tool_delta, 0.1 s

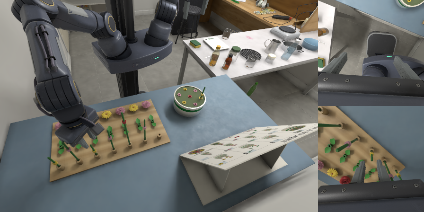R -210 486 245, 0 100 0, -41 0 -91, 26. L 191 281 839, 0 100 0, -81 0 -59, 110. Camera 632, 4 76 64, 100 -6 0

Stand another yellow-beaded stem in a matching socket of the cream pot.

R501502525500500500500 L500500500
